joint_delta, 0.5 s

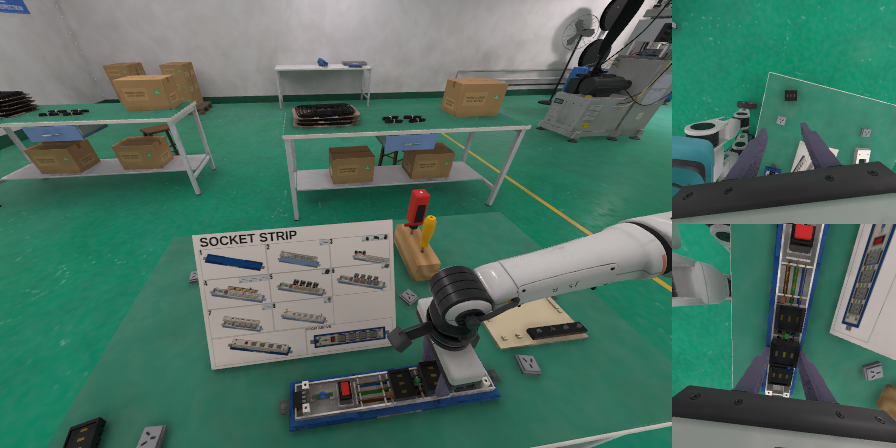R joints 95 57 -122 132 -108 75 -5, 305 -260 861, -2 -13 -99, 99 -12 0, 50. L joints 114 75 -90 119 107 -107 -27, 350 340 1107, 0 0 -100, 96 27 0, 61. Torso joints 408. Base. Camera 154 -21 1390, 77 -19 -61, -24 -97 0

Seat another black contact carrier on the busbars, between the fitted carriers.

R489496496494488493503490
